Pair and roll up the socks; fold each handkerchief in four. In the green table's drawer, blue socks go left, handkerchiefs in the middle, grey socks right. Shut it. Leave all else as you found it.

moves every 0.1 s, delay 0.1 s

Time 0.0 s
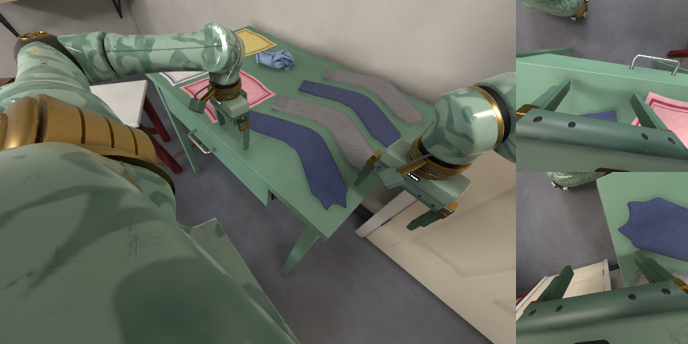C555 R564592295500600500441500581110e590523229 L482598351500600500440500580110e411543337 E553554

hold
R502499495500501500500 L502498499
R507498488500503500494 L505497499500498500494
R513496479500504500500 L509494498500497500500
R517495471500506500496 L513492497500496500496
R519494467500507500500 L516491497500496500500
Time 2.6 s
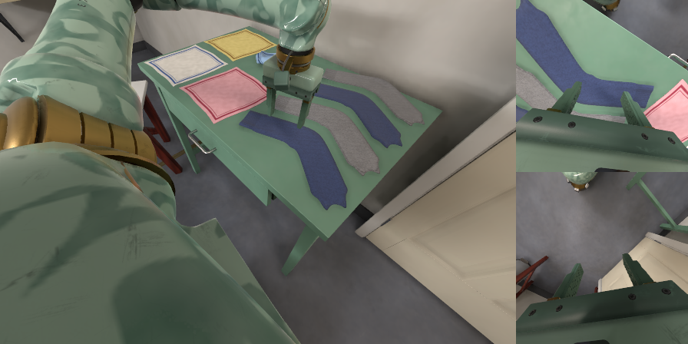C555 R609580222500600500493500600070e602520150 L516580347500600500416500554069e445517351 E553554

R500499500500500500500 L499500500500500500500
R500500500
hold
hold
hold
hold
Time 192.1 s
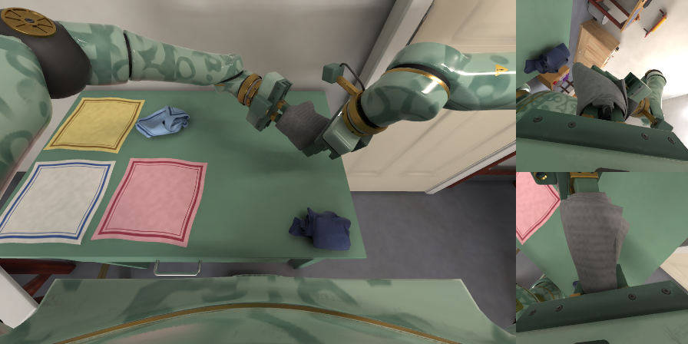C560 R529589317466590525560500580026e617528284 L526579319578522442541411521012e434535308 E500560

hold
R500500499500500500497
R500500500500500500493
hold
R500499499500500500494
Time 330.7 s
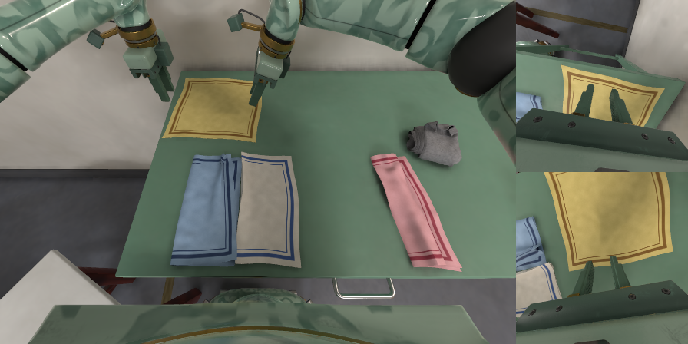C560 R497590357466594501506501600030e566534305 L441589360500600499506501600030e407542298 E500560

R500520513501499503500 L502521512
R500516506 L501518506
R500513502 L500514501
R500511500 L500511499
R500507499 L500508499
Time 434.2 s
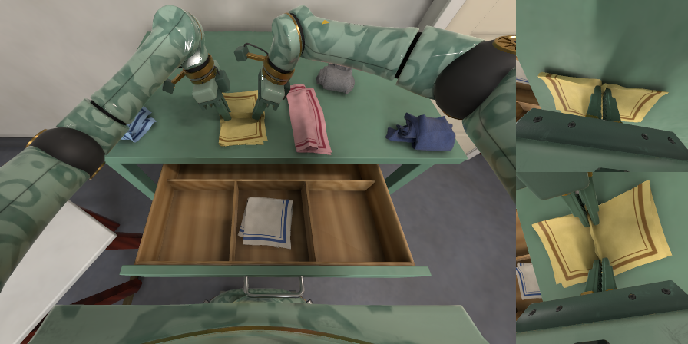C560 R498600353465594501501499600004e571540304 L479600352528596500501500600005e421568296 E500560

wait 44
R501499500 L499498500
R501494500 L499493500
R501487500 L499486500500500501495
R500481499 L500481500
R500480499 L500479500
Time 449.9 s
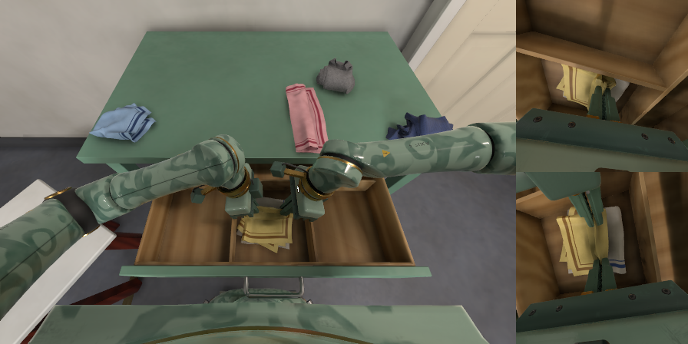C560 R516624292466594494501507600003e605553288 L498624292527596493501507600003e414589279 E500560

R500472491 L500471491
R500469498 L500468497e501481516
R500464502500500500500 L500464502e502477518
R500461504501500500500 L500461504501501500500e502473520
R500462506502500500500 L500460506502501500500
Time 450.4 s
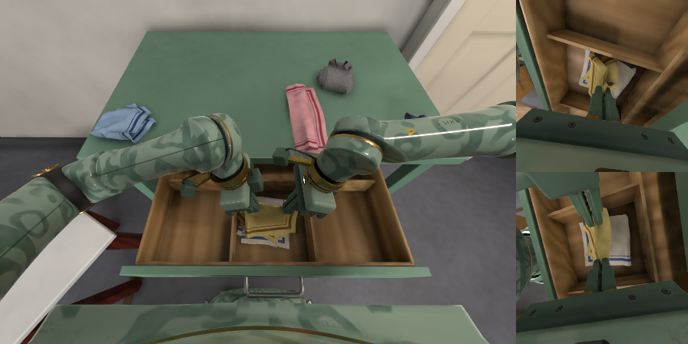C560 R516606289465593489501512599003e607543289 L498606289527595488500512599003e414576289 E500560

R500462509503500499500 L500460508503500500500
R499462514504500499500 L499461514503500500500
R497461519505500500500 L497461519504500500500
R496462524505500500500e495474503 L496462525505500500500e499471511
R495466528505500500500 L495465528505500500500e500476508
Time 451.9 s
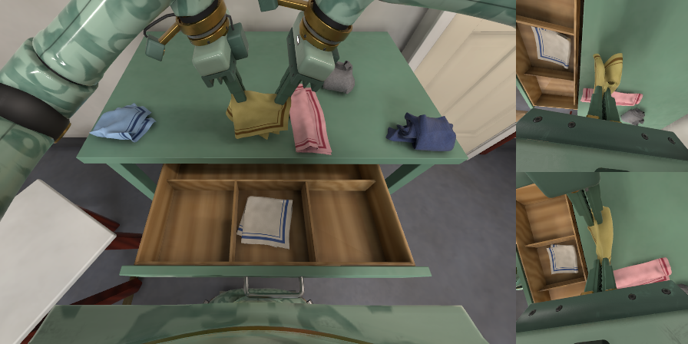C560 R510568336466593512501487599003e592522297 L491568337528595512501487599003e420551301 E500560

R498508533508500500500 L497508533509499500500
R498511523509500500500 L498511523509499500500
R500514509511500500500 L500514508511499500500
R501517494513500500500 L502517494513500500500
R502520483513500500500 L502520484513500500500
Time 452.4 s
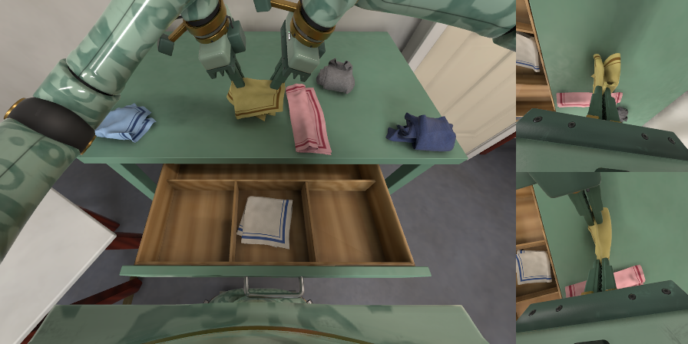C560 R509574349466590527500471596003e592526297 L490574349528592528501471596003e421562298 E500560

R502521479511500501500 L502520480511500500500
R502520477508500501500 L503520478508500500500
R502517476505500500500 L503518477505500500500e494522487
R503514476504500500500 L503515476504500500500
R503514475503500500500 L503514475503500500500
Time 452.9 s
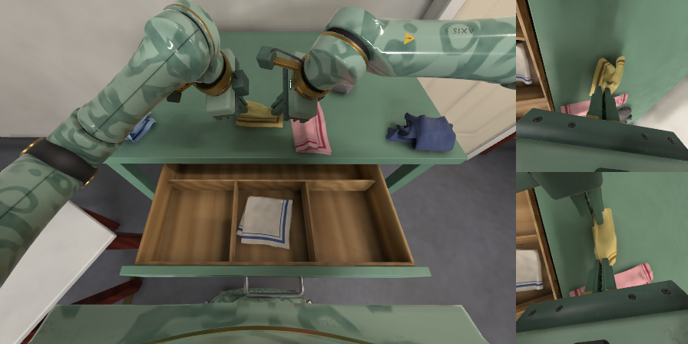C560 R510585338466584542501456590003e599531295 L492585338528586542501456590003e417574291 E500560

R504512473500500500500 L504512473500500500500
R504511472497500500500 L504510472497500500500
R504509472495500500500 L504509472495500500500
R503508471494500500500 L504508472494500500500
R502505476495500500500 L503505476495500500500
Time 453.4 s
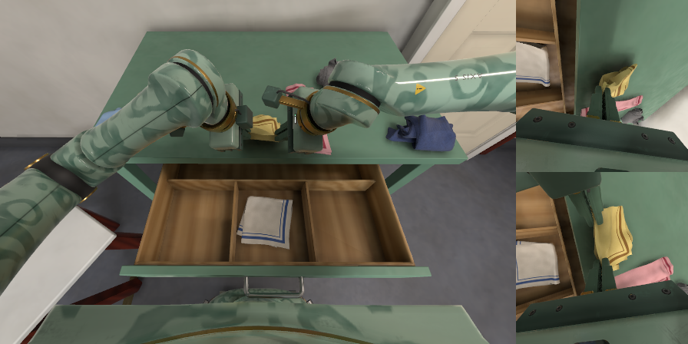C560 R512591323466585539501458591003e603534292 L494591324528587540500459591003e415576289 E500560

R502503482496500499500e502497499 L502503482496501501500
R502501490 L501501490
hold
R500500500
L500500500
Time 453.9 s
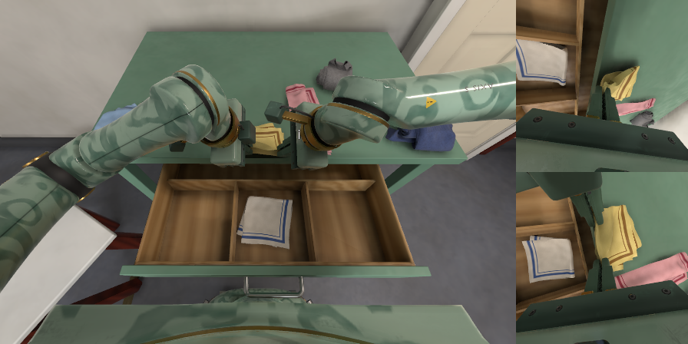C560 R513592317466587535501463593003e603534292 L494592318527589535501463593003e415576289 E500560

hold
hold
hold
R501503494498500501500 L501503494498500500500
R502507487495500501500 L502507487495500500500e502505498
R503512481492500500500 L503512481492500500500
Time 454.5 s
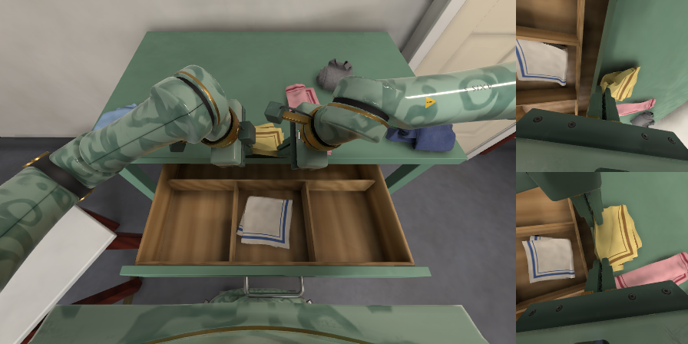C560 R513594316466588533501465594003e604535292 L495593316527590534501465594003e415577289 E500560

R504516476489500499500 L504516477489500500500
R504519475488500500500 L504519476489500500500
R504520476489500500500 L504520476489500500500
R504522478491500500500 L504522478490500500500
R504523480492500500500 L503523480491500500500
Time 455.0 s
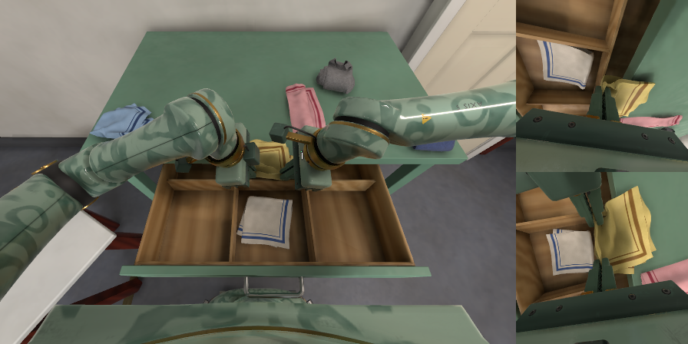C560 R515603304466593516501483598003e605541290 L497603304527595516501483599003e415581286 E500560

R503523481492500500500 L503523480492500500500e502517486
R502522480492500500500 L502522480493500500500
R501521479492500500500 L502521479493500500500
R501518479493500500500 L501519478493500500500
R500517477494499500500 L500518477494500500500
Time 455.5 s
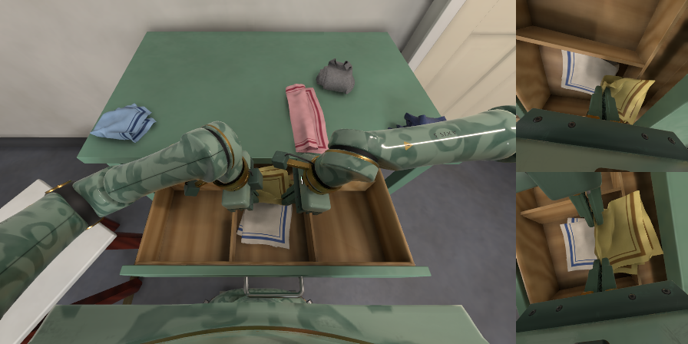C560 R516616293466594503501497600003e606549289 L498616294527596503501497600003e416589279 E500560

R500516476494500500500 L499516477494500500500
R500514477494500500500e499510498 L499514477494500500500
R500511478495500500500e499508499 L500511479494500500500
R499509479495500501500e499508498 L500509480495500500500
R500508481495500500500e500508498 L500508480495500500500
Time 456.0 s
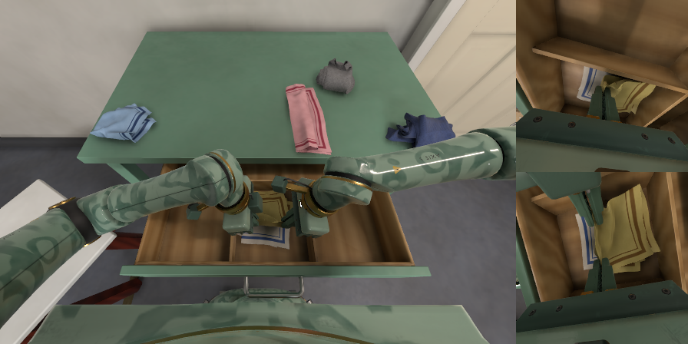C560 R516623281466594494501507600003e605555287 L498623282527596492500508600003e414593273 E500560

R500505485496500500500 L500505484496500500500
R500502489497500500500 L500503489
R500501494 L500501494499500500500
hold
hold
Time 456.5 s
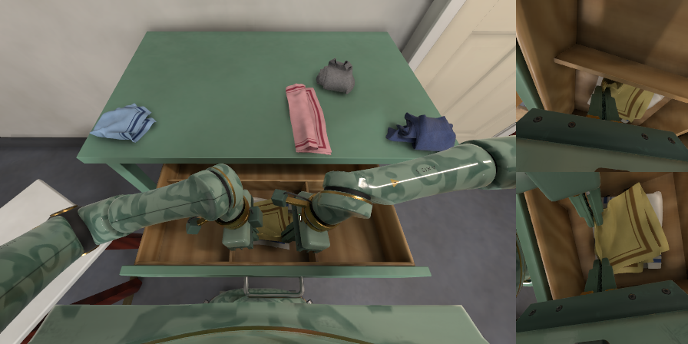C560 R516626276466593489501512599003e605557287 L498626276527595488500512599003e414595271 E500560

hold
R500499497497500500511 L500499497497500500511
R500499494494500500500 L500499494494500500500e501501499
R500500491492500500500 L500500491492500500500
R500500488492500500500 L500500488491500500500
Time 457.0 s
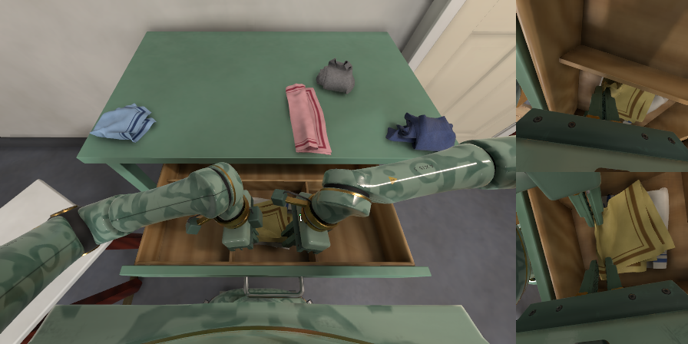C560 R516626273466592482501520598014e605557287 L498626274527594481500519598003e414595271 E500560

R500499486491500500500 L500499486491501500500
R500499486490500500500 L500498486490501500500
R500498488491500500500 L500498488491500500500
R500497490492500500500 L500497490492500500500
R500493493494500500500 L500493493494500500500
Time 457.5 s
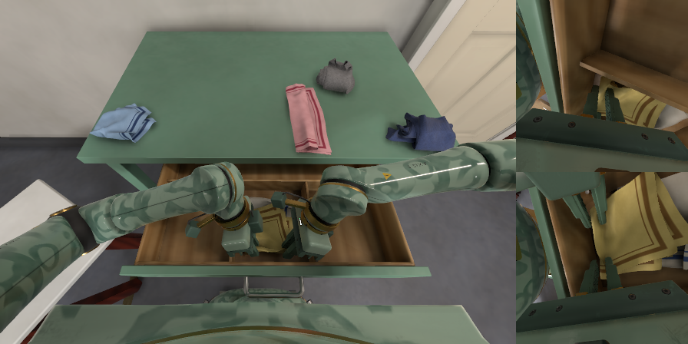C560 R516625267465588468501534594014e605559286 L498625268527591467501534594014e414595271 E500560

R500490496496500500500 L500490496496500500500
R501486499 L500487499
R501484502500500500505 L500483502500500500505
R501478507501500500500 L501477506e502488515
R501472510502499500508 L501472510501500500504e504484519
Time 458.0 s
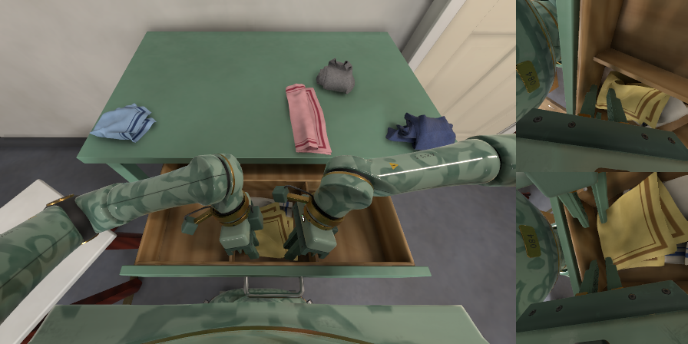C560 R516617267465587465501538592019e607555286 L498617268527589463500538592019e414590277 E500560

R502469513502499500500 L502469514502500499500e504480522
R502469516503500500503 L503468517503500499506e504478522
R504468521505500500500 L504467521504500498500e505477521
R506466526506500500503 L506465525506499497507e505476520
R508466530507500500500 L508465530507499496500e506475519
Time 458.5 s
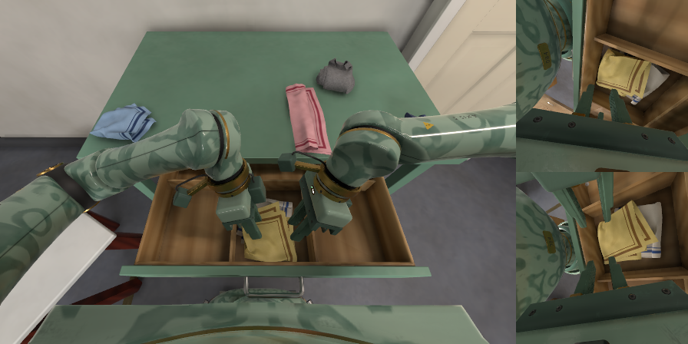C560 R518599278465589471501531595028e610543287 L500599278530591470501531595036e416578289 E500560

R510467534507500500500 L509465534507499496506e508475518
R511470538507500501500 L511469537507499496500e510479515
R512475540507500501505 L512475539508499496510e511485511
R513484540507500501500 L513484540507499495500e511495506
R513491541506501501503 L514491541506498493512e512504501
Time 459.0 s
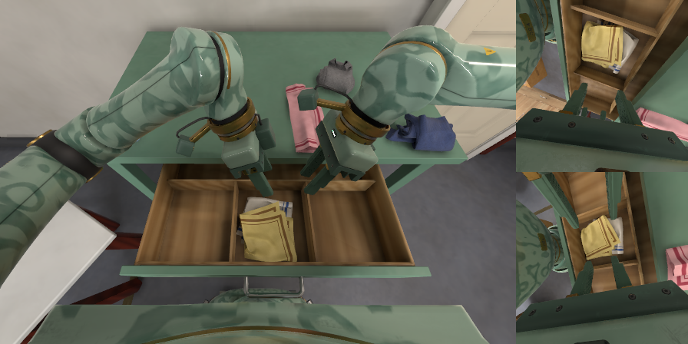C560 R525585298463591483500518598033e614533284 L506584298537591482502519598052e422568296 E500560

R513495543506501501500 L516496544506498491500e515511498
R514497545506500501500 L518497547506498490513e519513497
R515498547505500502500 L519498548506498490500e523513497
R515498547505501502504 L520499547506498490511e526511497
R514499545505501502500 L521499545506498491500e527508498
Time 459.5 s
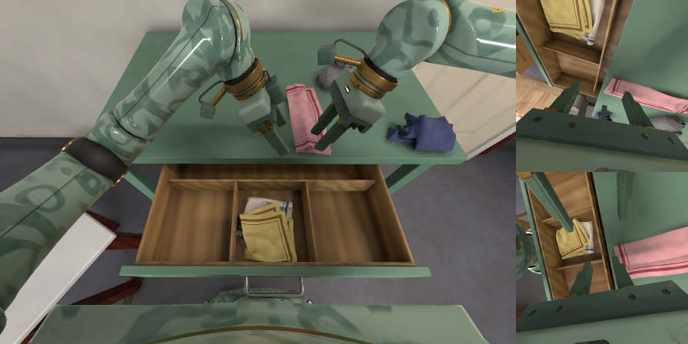C560 R533583322460591491500509600040e613532284 L516582323553584491502510600088e433573295 E500560

R511500541505500501500 L520500542505498491508e527505498
R510503539505500501500 L520503540504498492500
R509506538504500501503 L520506539504499492508
R508509536503501500500 L521509537504499493500
R506511533503501500500 L521510533504499493504
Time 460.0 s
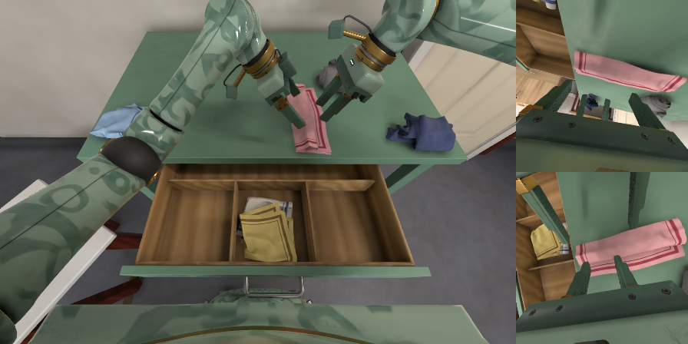C560 R538585344458591497500503600043e608533289 L527584344565576496502504600104e448572296 E500560

R504509525503500500500 L516510525504498495500
R503507518 L512508518503498496500
R501504509 L506505510
hold
hold
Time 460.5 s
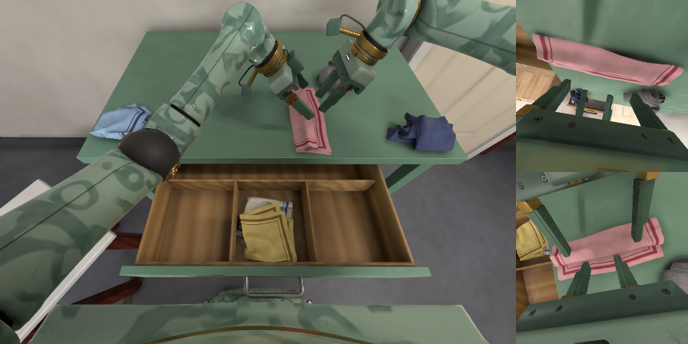C560 R540588352458591499500501600043e603535292 L533587352570572499501500600108e454569296 E500560

R500500499
R500501500 L501501499
R501507500 L506505500
R502513500 L511510500500500499500
R503519500 L515515500500500498500
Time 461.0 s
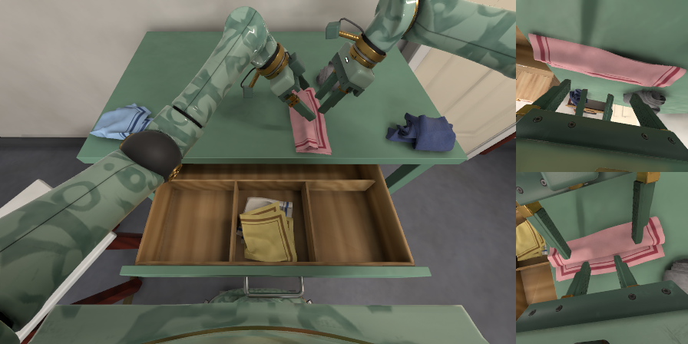C560 R540591352458591500500501600043e603536292 L535589353570572499501500600108e456570295 E500560

R503522500 L516518500500500497500
R502519500 L511517501
R500514500 L505513500
R499507500 L501509499
R500504499 L500505499
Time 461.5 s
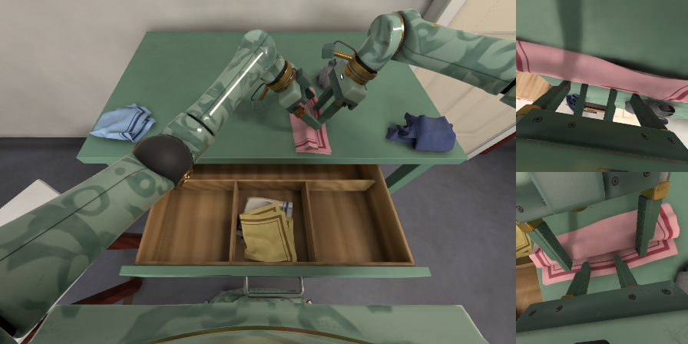C560 R541600353458591500501501600043e603541292 L540597353572570499501500600108e460571293 E500560

hold
hold
R500502499500500500500
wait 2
R500501499500500500500 L497500500
L494500500500500501500
L491499500500500502500
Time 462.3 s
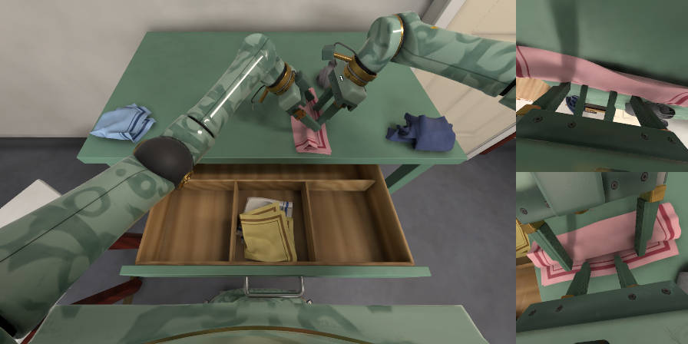C560 R541600353458591500501500600043e603541292 L539598353572570499501500600108e459572293 E500560

L488499499500500502500
L487499499500500502500
L486499499500500503500
L487500500500500503500
L486501500500501503500
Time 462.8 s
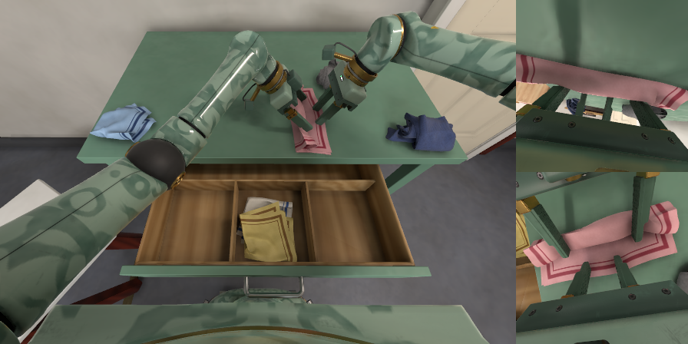C560 R541600353458591500501500600043e603541292 L532598353568573500500500600108e454573294 E500560

L486500500500500503500
L487499499500500504500
L487500499500500504500
L486500500500500504500
L486500500500500504500
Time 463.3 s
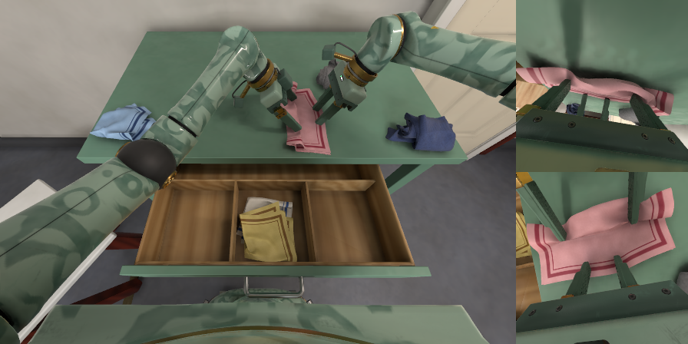C560 R541600353458591500501500600043e603541292 L525598353564577500500500600108e450574294 E500560

L487500500500500504500
L489500499500501503500
L493499499500501502500
L496499500500500502500
hold
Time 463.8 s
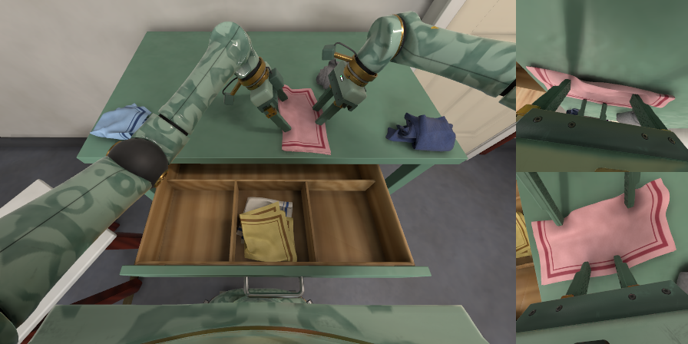C560 R541600353458591500501500600043e603541292 L520598353559580499501500600108e447574295 E500560

hold
hold
R502492499 L497492499500500502496
R503482499 L492484498500499505488
R505475499500500501500 L489479495499496507500
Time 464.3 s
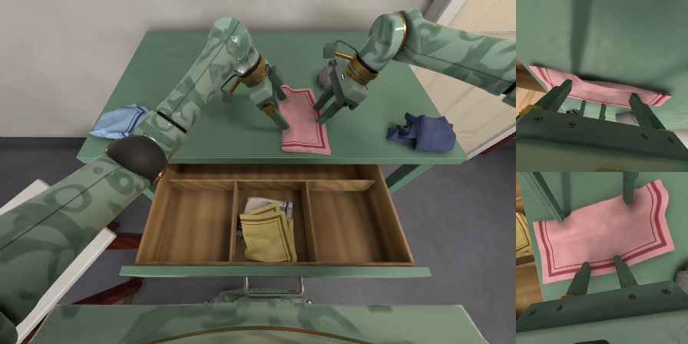C560 R542596352458591500501500600043e604539291 L518595353556583500500500600096e446572296 E500560

R506474497500500503500 L488479492498492509494
R507477494500500504500 L488480486497489510500
R507481492500500504500 L488482480497487509494
R506483489500500505500 L488483474497485509500
R506485487500500505500 L488486469497485509494
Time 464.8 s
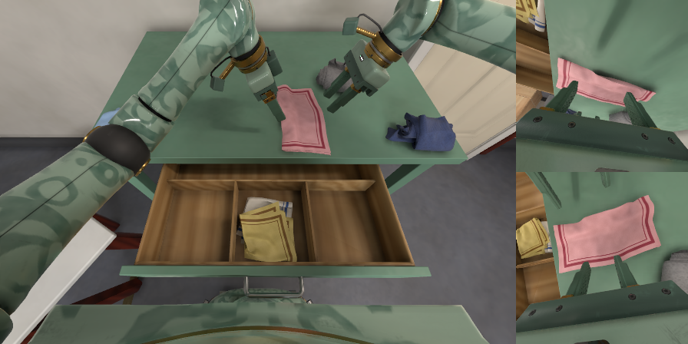C560 R545585349451587501501500600043e610536287 L511585345540591507478502598084e439568298 E500560

R507487486500500505500 L489488466496486509500e483489505
R506489485499500505500 L490490465496486509494e486484506
R506491485499500505500 L491493465496485510500
R505491486500500505500 L492495466496486510495
R504492486500500505500 L494498467494486509500
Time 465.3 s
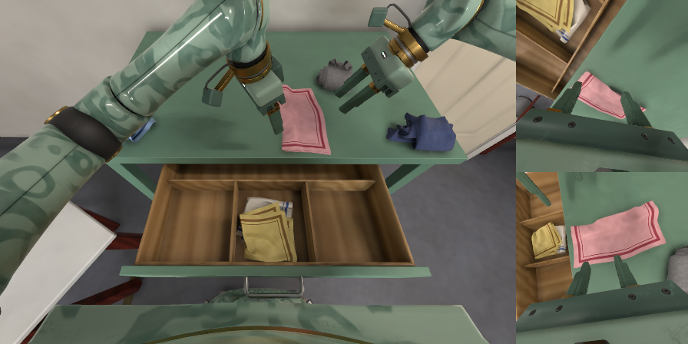C560 R548579342444583501501500600043e618536280 L506581327522597512452500588067e430559301 E500560

R503493487500500505500 L495500468492487509497
R503493488500500505500 L495503469490487509500
R503494487500500505500 L496504469490487508496e503480504
R502494487499499506500 L497506469490487508500e505485503
R502494487500499506500 L497507469490487508497e506486503
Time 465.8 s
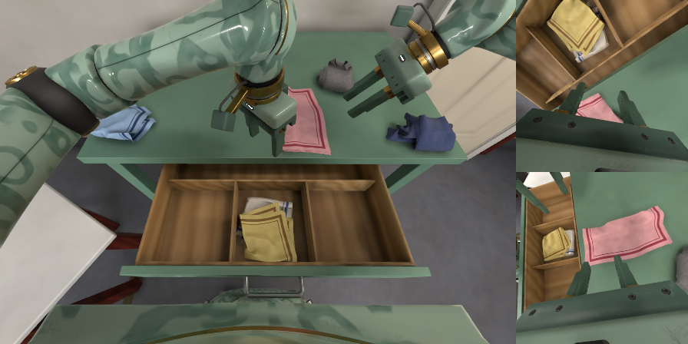C560 R550577336437578501501500600043e622537274 L503582312506600502433503574060e430548304 E500560

R502495487500500505500 L496509470490487508500e505487503
R501495487500500505500 L497510470490487508496e506490502
R501495487500500506500 L498511470490487508500e507494501
R501496487500500506500 L498511471490487508497e507497500
R501497487499500505500 L497512471491487508500e506500500
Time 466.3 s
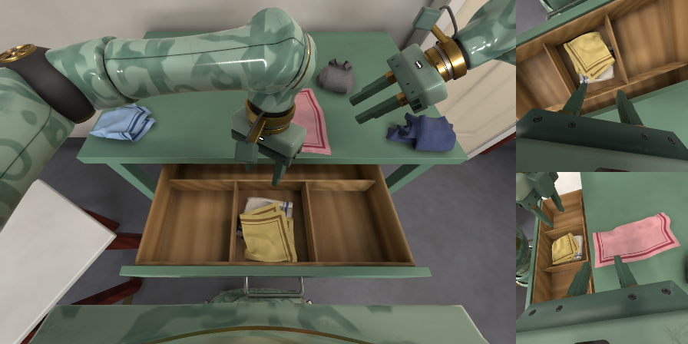C560 R551574329428570501501500600043e628538266 L501589295492598483415502552050e434542305 E500560

R500497487499500506500 L497514471491487507500
R500497486500500507500 L498517471491488505500
R500498486500499507500 L499521472492490503497
R500497486500499508500 L499527472493490502500
R500497487500500508500 L499531473494490502500e496532494
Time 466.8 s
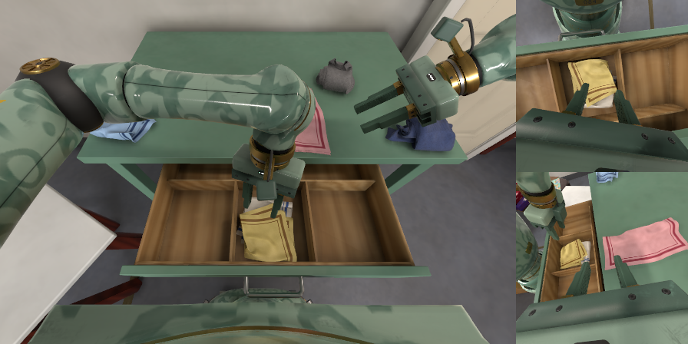C560 R551573322420560500500500600043e631540258 L500600280489594466405500533047e434549304 E500560

R500497487500500508500 L499536473494490502500
R499498488500500507500 L499537474493490501497
R499498489500500506500 L499531480494492501500
R500498492500500505500 L499523485496494501500
R500499496 L499512492
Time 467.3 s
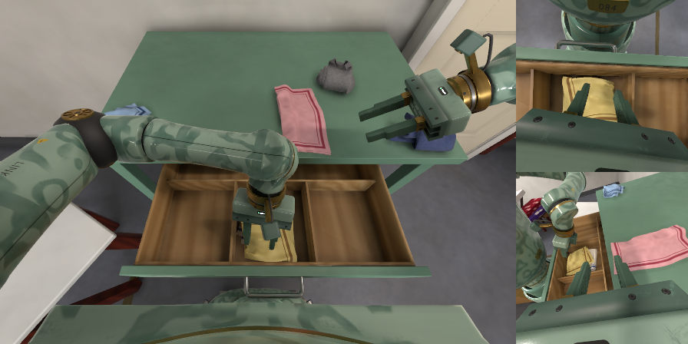C560 R551572316414550501501500600043e634541252 L500617269492589455401500517044e432565299 E500560

hold
L500500500
hold
L500500499
R500499499 L501505498
L502512496
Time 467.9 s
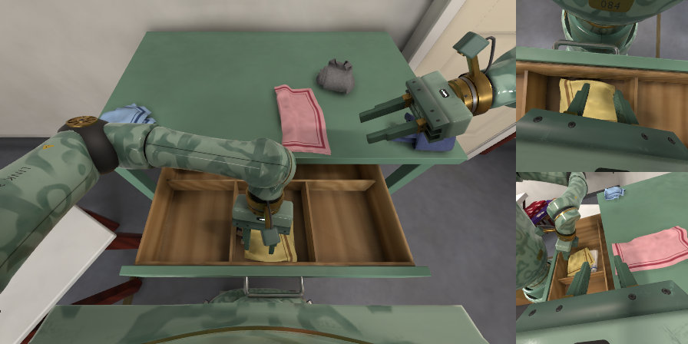C560 R551572316413550501501500600043e634541252 L500619268492589455401500517044e432566299 E500560

L503517495
L503519494e502517492
L502517496e501516492
L501513497
L501508499
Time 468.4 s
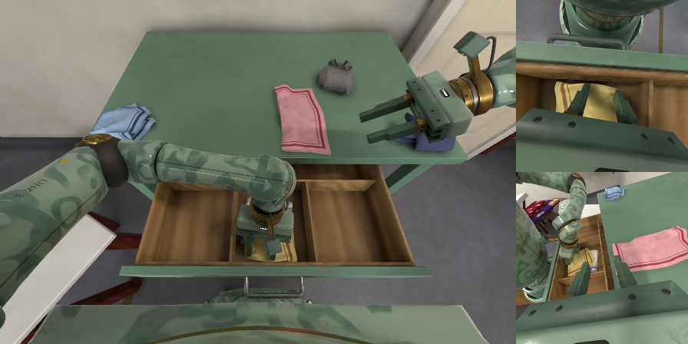C560 R551572316413550501501500600043e634541252 L501628266492589455401500517044e433573295 E500560

L501505499
L500502499
hold
hold
L500500500
L500501500
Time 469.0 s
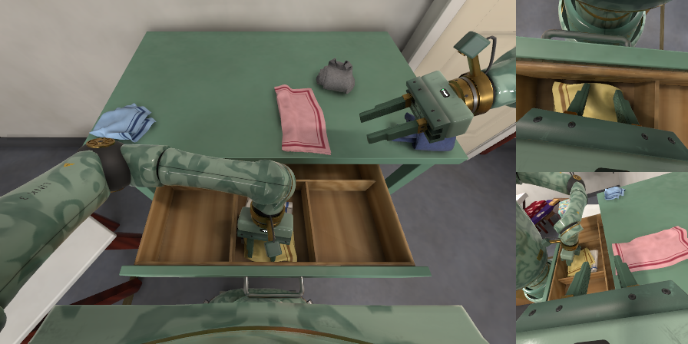C560 R551572316413550501501500600043e634541252 L501629266492589455401500517044e433574295 E500560

hold
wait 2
L500501499
hold
hold
L500500500
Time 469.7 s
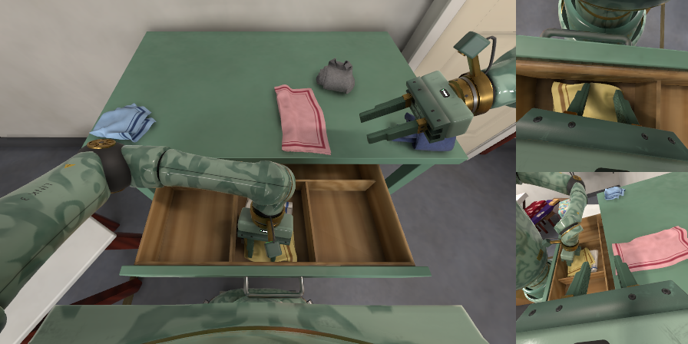C560 R551572316413550501501500600043e634541252 L501630265492589455401500517044e433575294 E500560

hold
hold
L500500500500499500490
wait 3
L499499499500501500490
hold
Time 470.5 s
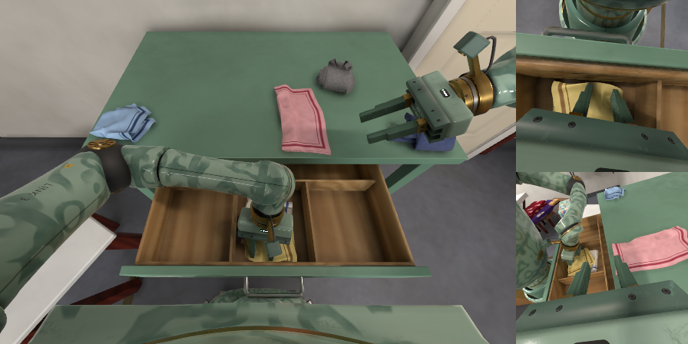C560 R551572316413550501501500600043e634541252 L501630266493589455401500516024e433575294 E500560

hold
hold
L500500500500500500490
hold
hold
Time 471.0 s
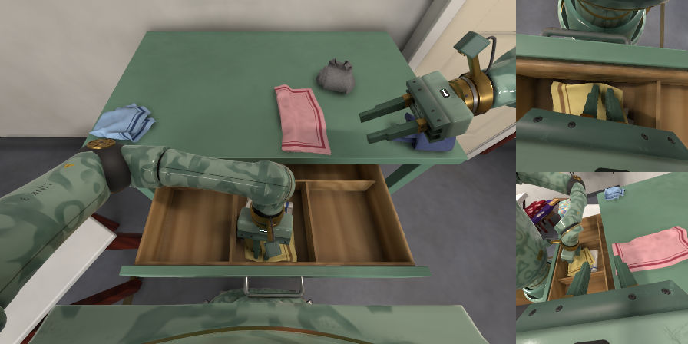C560 R551572316413550501501500600043e634541252 L501630266492589455401500517014e433575294 E500560

hold
L500499500500499500493
L500499500500499500493
L500500499501500500495
L500500499
hold
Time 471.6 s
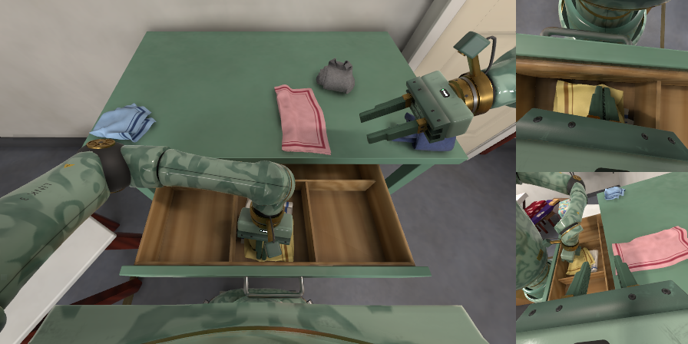C560 R551572316413550501501500600043e634541252 L501630265492589456401500516002e433575294 E500560

hold
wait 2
L500495501
L499490502
L499484504
L499479506
